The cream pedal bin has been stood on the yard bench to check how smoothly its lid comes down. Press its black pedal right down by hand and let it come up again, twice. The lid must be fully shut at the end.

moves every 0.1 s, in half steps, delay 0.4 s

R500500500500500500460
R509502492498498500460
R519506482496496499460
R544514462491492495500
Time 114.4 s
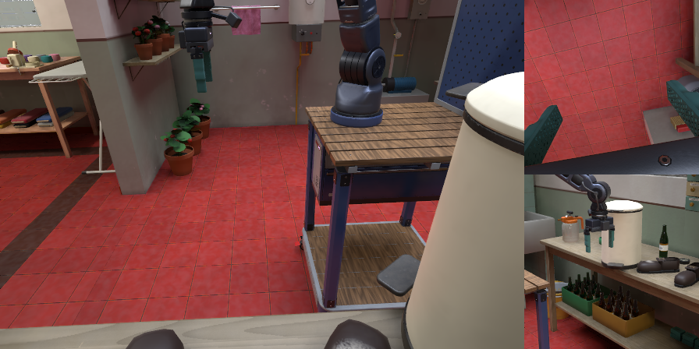C528 R462540440500600500505500400110e546423512

R569526441485488495460
R590534423481484493460
R601538415478480492460
R604542412478480492460
R604544412476480492500
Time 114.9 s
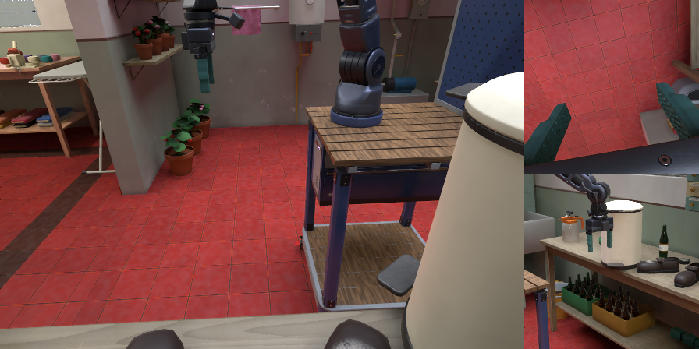C528 R465541437501600498507498400080e547423512

R604546412476480492500
R602548413476480490500
R602550413478480490500
R602550413478480490500
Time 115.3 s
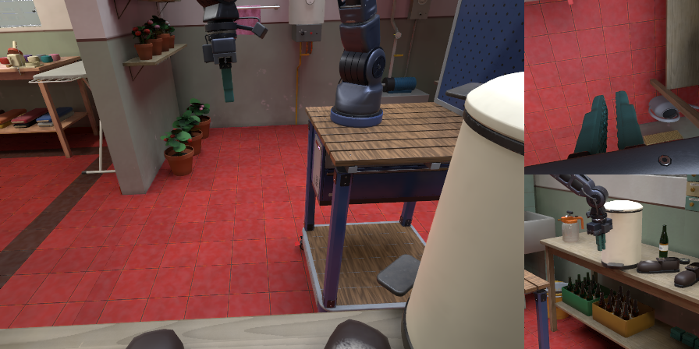C528 R480547424505599487516487402000e548423511

R603552415476480492500
R603554415476480492500
R601556417476480492500
R601558417476480490500
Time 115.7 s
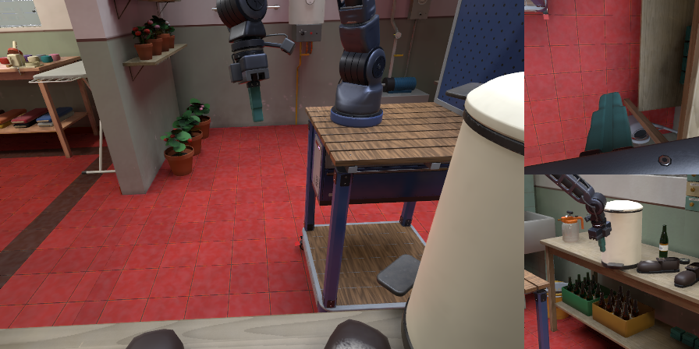C528 R497555410512596476526473407000e546425508

R599558417476482490500
R597560418476482490500
R597560420476482492500
R597562420476480492500
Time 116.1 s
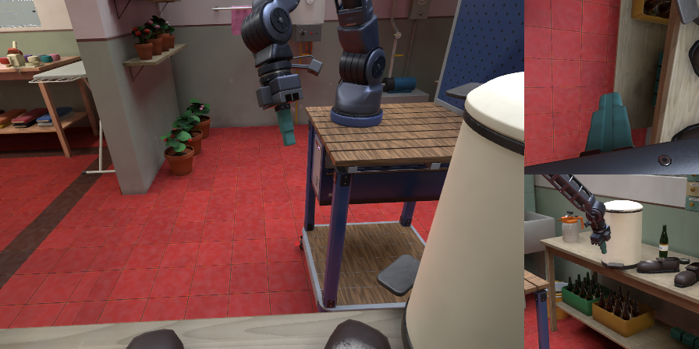C528 R514564396520592466535461415000e541428502

R592560425478480492500
R583556430480482491500
R567546443482486493500
R550534459487490496500
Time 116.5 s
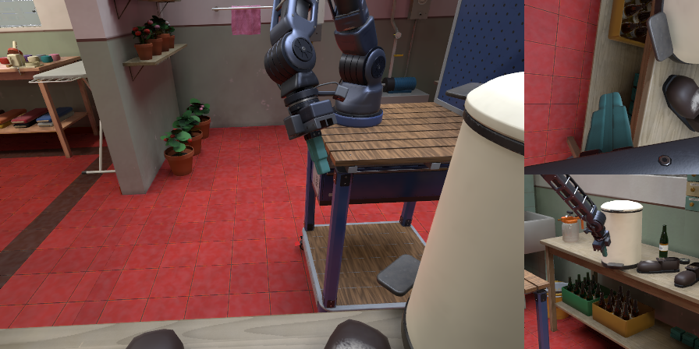C528 R530574383529585457541448425000e531436496

R530520476491494497500
hold
hold
hold
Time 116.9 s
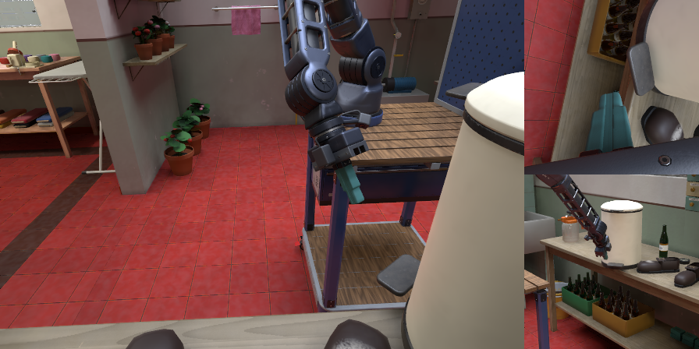C528 R544583371537579451546439436000e518448488

R500500500
hold
R501502496
R509506480
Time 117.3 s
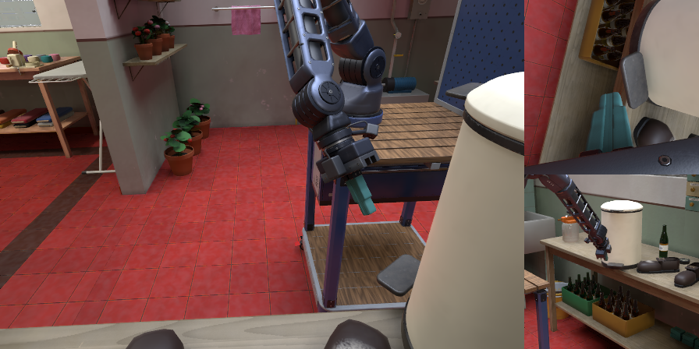C528 R548586368539577449547436439000e513452486

R517512456
R528520428
R534528407
R539538400
R536542408
